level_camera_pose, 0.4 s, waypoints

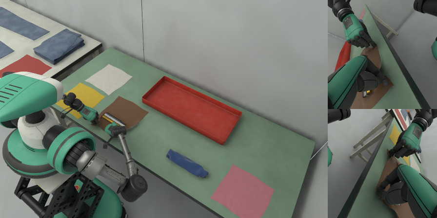R -271 1259 865, 15 96 24, -79 -3 62, 0, tips 10 41 124, 18 49 125, 6 44 63, -10 41 57, -22 41 51. L -409 1260 963, 18 97 19, -84 5 55, 0, tips 8 -54 121, 19 -40 121, 6 -49 70, -10 -40 59, -21 -40 54. Base. Camera 1274, 2 76 65, 100 -3 0
R432815466515596524421497562000t500500500i500500500m500500500r500500500l500500500 L398815491518597519416505555000t500500500i500500500m500500500r500500500l500500500 B500500500

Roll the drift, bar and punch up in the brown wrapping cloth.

Rt507518493i502482491r499502499l500501500 L397813491517597519416504555000t508507500i498490502m500503501r500500501l501500502
